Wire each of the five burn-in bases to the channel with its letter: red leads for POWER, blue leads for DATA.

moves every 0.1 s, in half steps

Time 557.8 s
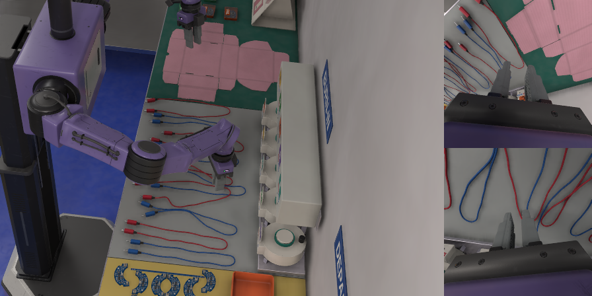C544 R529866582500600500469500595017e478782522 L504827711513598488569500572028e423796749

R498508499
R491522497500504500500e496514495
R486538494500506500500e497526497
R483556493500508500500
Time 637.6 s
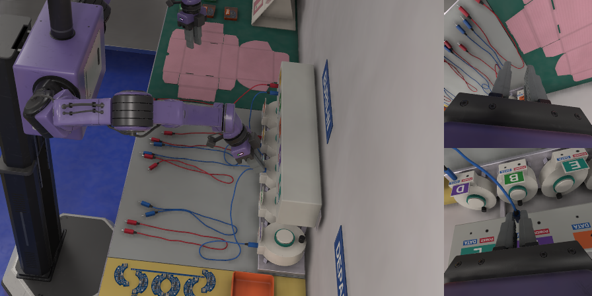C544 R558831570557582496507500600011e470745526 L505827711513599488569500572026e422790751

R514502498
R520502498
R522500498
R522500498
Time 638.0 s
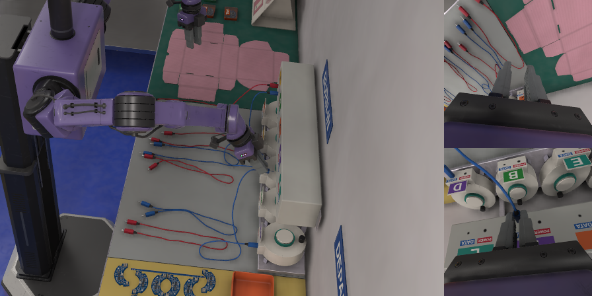C544 R561832570557582496507500600011e472746527 L505827711513599488569500572026e422790751

R520498498
R522500498499500498500
R527500498
R530500497
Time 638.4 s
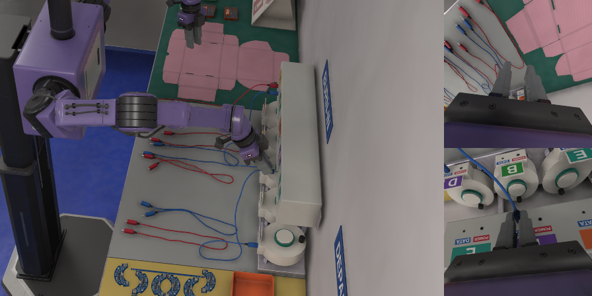C544 R564832570557582496507500600011e473747528 L504827711513599488569499572026e422790751

R534500496
R536500495500500494500
R536502495499500490500
R532502495499500490500
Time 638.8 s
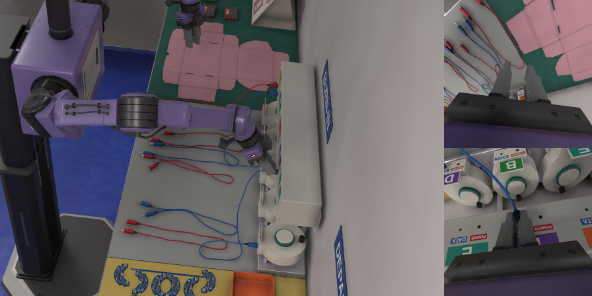C544 R566832570557582496507500600011e474749529 L504827711513598488569499572026e423790751

hold
R530502495501500496500
hold
hold
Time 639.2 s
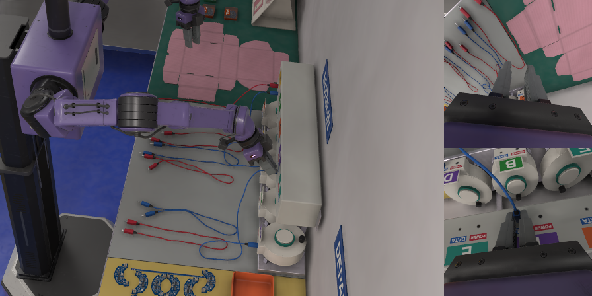C544 R567832570557582496506500600011e474749529 L503827711513598488569499572026e422790751

hold
R516502497499502496500 L508506498499504502500
R504500499499502498500e496496493 L507510494498508501500
R502500499 L500518485498524501500
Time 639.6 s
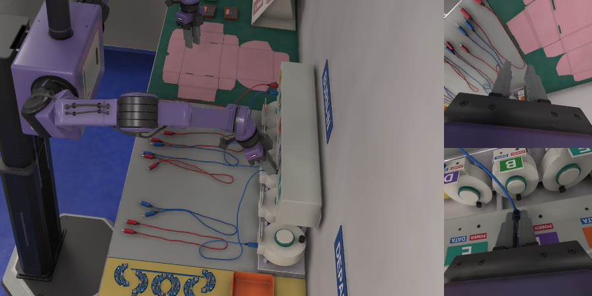C544 R567831570557582496507500600011e474749529 L504827710512598488571500571026e422790751

R502500499500500500510 L489526476498540499500
R502500499500500500509 L474538462495564497500
R500502500 L464548450493582496500
R494500500 L458556444491596497500
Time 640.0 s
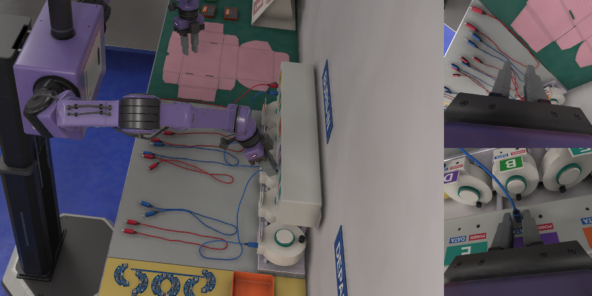C544 R567832570557582496507500600020e474749529 L501833705509598482589500546026e421792750

R484498501 L454560438489604497500
R457494502 L453560439489606499500
R426492503 L451560440487606500500
R388490496501496502500e447454455 L449560440488606502500
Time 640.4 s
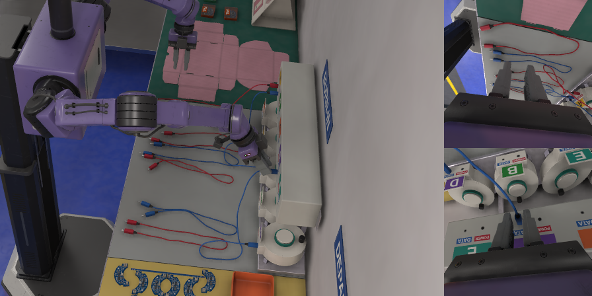C544 R561831570557582496507500600020e472745527 L493843695496597474599501486026e422792750

R361488483501492504500e428456434 L449560442489606503500
R347488456501484510500e404468403 L450560444491606505500
R345488429500476515500e383488382 L450560446492606507500
R360492400498468521500e364518367 L453558447492606509500
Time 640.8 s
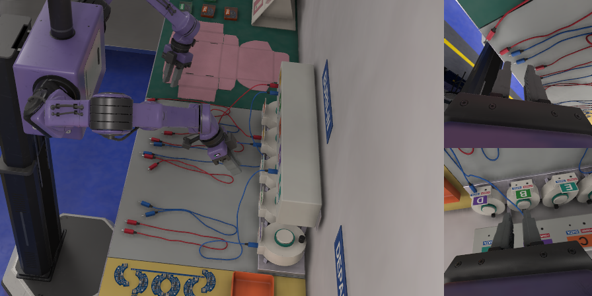C544 R537829564554584500499500600020e457739513 L484854685477595477573501431026e435781750

R373496381497462526505e354552366 L454556451494606508500
R388500371496460528500e348584376 L460550458495602510500
R397500372494460529503e351610394 L469542467496594507500
R410500389495462525500e370618422 L479534479496572507500
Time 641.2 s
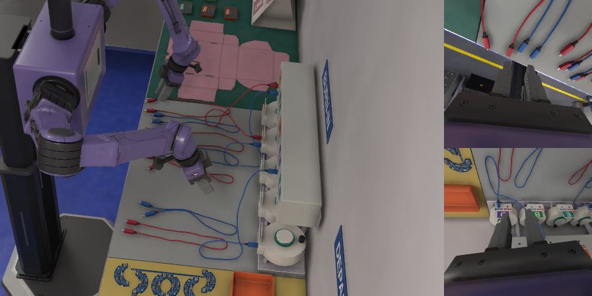C544 R518828543541591509478501598026e431751491 L477863678462592493521501402026e459767741

R424500408494468523500e398630445 L489528491497548505500
R435500421495472518500 L495524497499530502500
R434500419491470519500e437706485 L498522501499520502500
R424502400489466520500e437688506 L500520500500514500500
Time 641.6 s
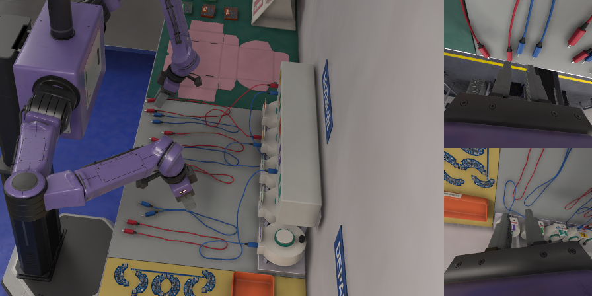C544 R506827529529595513461500592026e415780483 L476867677459591502497500400026e467767735

R418502385488464522500e436616515 L500516500500508500500
R421502388487468520500e439556514
R439498414490476516500e459518508
R461498445493484511500e474504504
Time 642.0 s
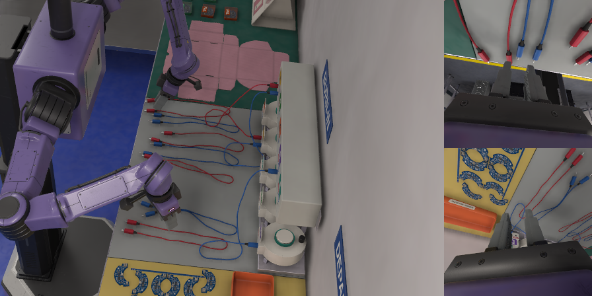C544 R493827512517598512444500583026e405796486 L476869677459591503493500400026e468767734

R479500471
hold
hold
R499500498
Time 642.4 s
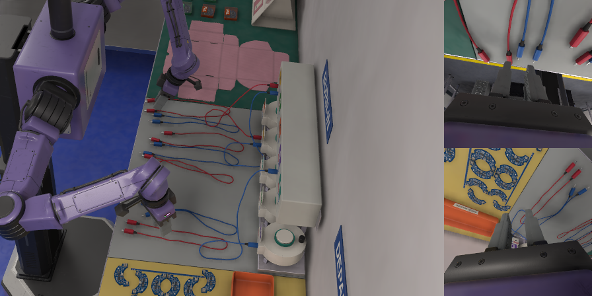C544 R491827508514598511441500581026e404796486 L476869677459591503493500400026e468767734

hold
hold
L500504500501500504500
L502508499501500510495
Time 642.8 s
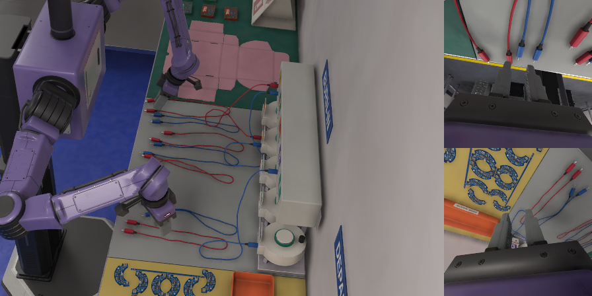C544 R491827508514598511441500581026e404796486 L476869677459591503493500400026e468767734

L504522501502500520500
L508534500502498529500
L506544500502498529500
L506546498500498521500
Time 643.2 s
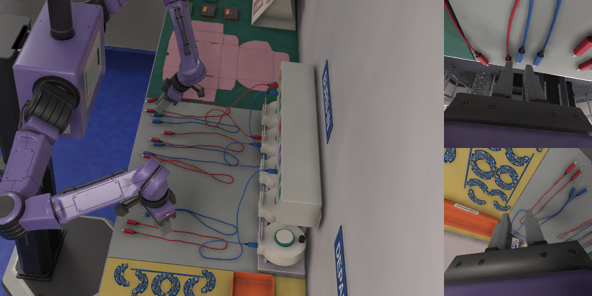C544 R491827508514598510441500581026e404796486 L477874677447585504494501400021e475771728

L504536499499500511500
L500524500
hold
L500504500500500500479
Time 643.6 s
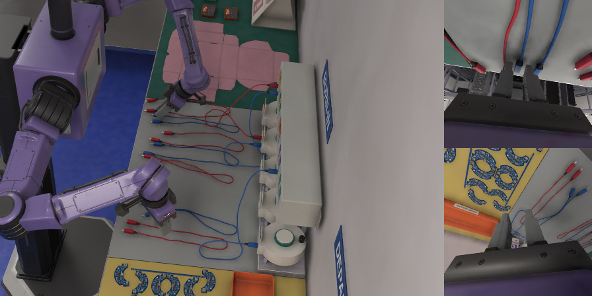C544 R491827508514598510441500581026e404796486 L477879677443582504494500400021e478774725

hold
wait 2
L500500500
L500494500
L500482500
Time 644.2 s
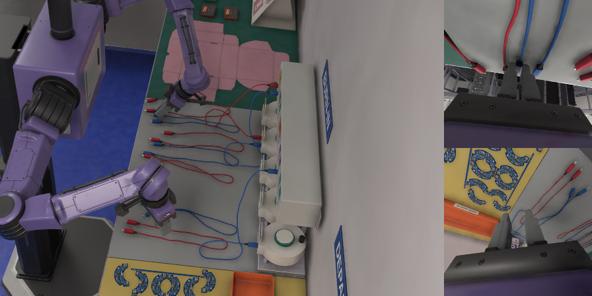C544 R491827508514598511441500581026e404796486 L477879677442582504494500400011e478774725

L501456498500498500500
L505432496500494500500e474468524
L514422490500482500500
L526424484500466500500
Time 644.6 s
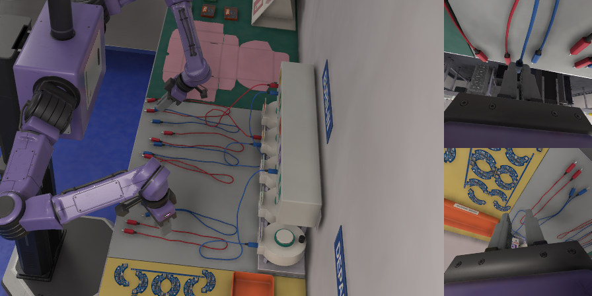C544 R491827508514598511441500581026e404796486 L478870676443582502497500400011e475770728

L547442476501440502500
L566460470501418502500
L583474463501402502500
L593480462500394500500
